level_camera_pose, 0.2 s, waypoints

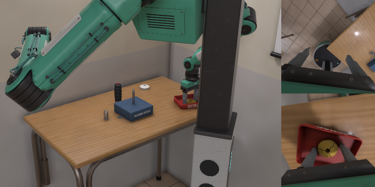R 262 853 1819, 0 100 0, -75 0 -66, 70. L -347 576 1292, 0 100 0, 31 0 95, 110. Base. Camera 869, 0 41 91, 100 -1 0
R565713705500600500425500434070 L413644573500600500531500595110 B500500500

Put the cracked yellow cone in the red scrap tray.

R565710705500600500425500434070
